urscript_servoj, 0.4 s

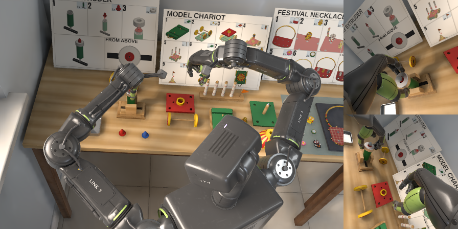R joints 113 53 -75 111 -90 90 -134, 446 -183 204, 0 1 -100, 97 26 0, 20, tips 15 22 124, 15 71 125, 6 43 74, -10 40 66, -21 39 60. L joints 110 23 -91 90 80 -73 53, 547 19 129, 0 0 -100, -95 30 0, 41, tips 15 -18 125, 24 -74 125, 6 -74 126, -10 -41 62, -21 -40 57. Torso joints 221. Base. Camera -202 369 1132, 48 -35 -81, -49 -87 9
servoj([1.9781, 0.9185, -1.3014, 1.9445, -1.5783, 1.5647, -2.3417]) # right
rq_move(203) # right
set_thumb([0.015, 0.022, 0.124]) # right
set_index([0.015, 0.071, 0.125]) # right
set_middle([0.006, 0.043, 0.074]) # right
set_ring([-0.010, 0.040, 0.066]) # right
set_little([-0.021, 0.039, 0.060]) # right
servoj([1.9185, 0.4068, -1.5824, 1.5652, 1.3901, -1.2798, 0.9178]) # left
rq_move(146) # left
set_thumb([0.015, -0.018, 0.125]) # left
set_index([0.024, -0.074, 0.125]) # left
set_middle([0.006, -0.074, 0.126]) # left
set_ring([-0.010, -0.041, 0.062]) # left
set_little([-0.021, -0.040, 0.057]) # left
set_torso([0.221])
set_base([0.000, 0.000, 0.0000])

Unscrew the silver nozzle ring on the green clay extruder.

set_middle([0.006, 0.044, 0.075]) # right
set_ring([-0.010, 0.040, 0.067]) # right
servoj([1.7599, 0.4356, -1.3931, 1.3451, 1.7805, -1.2137, -0.1385]) # left
rq_move(147) # left
set_thumb([0.015, -0.019, 0.125]) # left
set_ring([-0.010, -0.041, 0.065]) # left
set_little([-0.021, -0.040, 0.059]) # left
